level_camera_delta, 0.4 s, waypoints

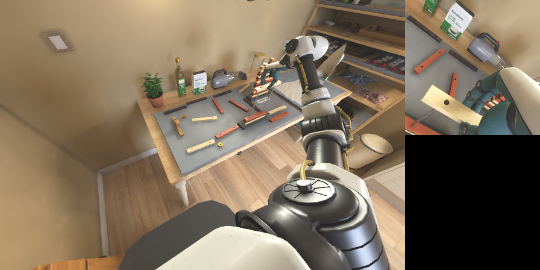R 333 369 634, 0 100 1, -47 -1 88, 17, tips 15 29 124, 24 60 126, 7 61 125, -10 42 56, -22 42 51. Base. Head -29 49. Camera 666, 1 78 63, 100 -2 0

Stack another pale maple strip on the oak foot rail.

R497528502497500499485t503520494i498490497m499490496r499501499l501499501
